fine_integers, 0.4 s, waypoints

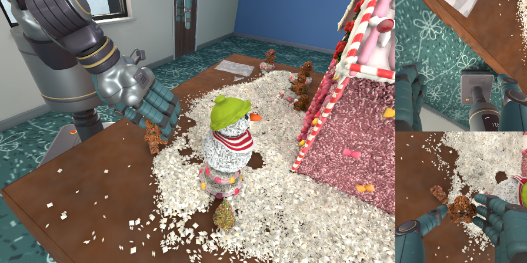R 500 -695 940, 41 18 -90, 81 -53 26, 78, tips 0 -52 231, 37 48 234, 0 54 235, -37 47 234. L 715 266 1084, 0 0 -100, 0 -100 0, 202, tips 0 120 232, 37 -117 234, 0 -117 234, -37 -117 234. Camera 528 -1197 1307, 17 76 -62, 98 -17 6
50044,-69490,93995,26118,15035,7022,7782,0,-5199,23121,3685,4803,23366,0,5413,23456,-3685,4699,23362,71530,26555,108416,-31404,-7,66,20170,0,11954,23181,3685,-11687,23449,0,-11687,23449,-3685,-11687,23449

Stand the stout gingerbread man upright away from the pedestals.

44632,-75566,92388,27525,10979,12521,6397,0,-4757,23043,3685,4778,23366,0,4831,23372,-3685,4676,23363,71529,26554,108400,-31407,-12,17,20170,0,11957,23179,3685,-11691,23447,0,-11691,23447,-3685,-11691,23447
